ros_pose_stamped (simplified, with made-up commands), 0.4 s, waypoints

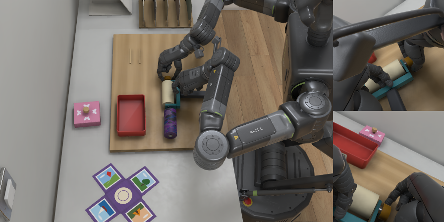R 518 1 45, 3 25 -97, 98 17 8, 17, tips 15 22 124, 16 65 124, 7 43 74, -10 40 66, -21 40 59. L 430 60 77, -2 -16 -99, -99 -15 5, 57, tips 15 -13 124, 24 -80 125, 5 -91 129, -10 -40 66, -21 -40 59. Camera 426 935 1160, 5 -57 -82, -99 -15 4
right_pose: {position: {x: 0.5175, y: 0.0014, z: 0.0450}, orientation: {x: -0.636, y: -0.761, z: -0.109, w: 0.069}}
right_gripper: {position: 0.0166}
right_thumb: {thumb_x: 0.0148, thumb_y: 0.0224, thumb_z: 0.1243}
right_index: {index_x: 0.0156, index_y: 0.0647, index_z: 0.1241}
right_middle: {middle_x: 0.0066, middle_y: 0.0433, middle_z: 0.0738}
right_ring: {ring_x: -0.0098, ring_y: 0.0401, ring_z: 0.0656}
right_little: {little_x: -0.0209, little_y: 0.0395, little_z: 0.0589}
left_pose: {position: {x: 0.4297, y: 0.0605, z: 0.0773}, orientation: {x: 0.758, y: -0.648, z: 0.043, w: 0.068}}
left_gripper: {position: 0.0572}
left_thumb: {thumb_x: 0.0150, thumb_y: -0.0132, thumb_z: 0.1242}
left_index: {index_x: 0.0238, index_y: -0.0798, index_z: 0.1252}
left_middle: {middle_x: 0.0050, middle_y: -0.0909, middle_z: 0.1289}
left_ring: {ring_x: -0.0101, ring_y: -0.0404, ring_z: 0.0663}
left_little: {little_x: -0.0214, little_y: -0.0396, little_z: 0.0591}

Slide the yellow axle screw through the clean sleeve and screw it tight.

right_pose: {position: {x: 0.5168, y: 0.0014, z: 0.0443}, orientation: {x: -0.636, y: -0.761, z: -0.109, w: 0.069}}
right_gripper: {position: 0.0193}
right_thumb: {thumb_x: 0.0148, thumb_y: 0.0228, thumb_z: 0.1245}
right_index: {index_x: 0.0147, index_y: 0.0701, index_z: 0.1250}
right_middle: {middle_x: 0.0066, middle_y: 0.0433, middle_z: 0.0734}
right_ring: {ring_x: -0.0099, ring_y: 0.0402, ring_z: 0.0653}
right_little: {little_x: -0.0207, little_y: 0.0396, little_z: 0.0590}
left_pose: {position: {x: 0.4316, y: 0.0589, z: 0.0495}, orientation: {x: 0.767, y: -0.636, z: 0.044, w: 0.070}}
left_gripper: {position: 0.0522}
left_thumb: {thumb_x: 0.0150, thumb_y: -0.0133, thumb_z: 0.1242}
left_index: {index_x: 0.0237, index_y: -0.0803, index_z: 0.1252}
left_middle: {middle_x: 0.0062, middle_y: -0.0807, middle_z: 0.1257}
left_ring: {ring_x: -0.0102, ring_y: -0.0398, ring_z: 0.0656}
left_little: {little_x: -0.0217, little_y: -0.0396, little_z: 0.0583}
